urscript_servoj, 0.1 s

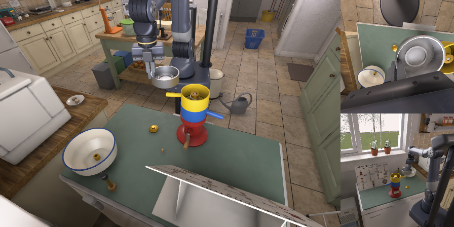R joints 14 17 84 -1 79 -21, 448 -98 323, 0 -1 -100, -13 99 -1, 4. Torso joints 580. Base. Camera 991 58 645, -71 -12 -69, -12 99 -5
servoj([0.2435, 0.2943, 1.4740, -0.0106, 1.3744, -0.3752])
rq_move(246)
set_torso([0.580])
set_base([0.000, 0.000, 0.0000])

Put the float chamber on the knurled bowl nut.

servoj([0.1242, 0.3098, 1.4294, -0.0016, 1.4066, -0.2323])
rq_move(255)
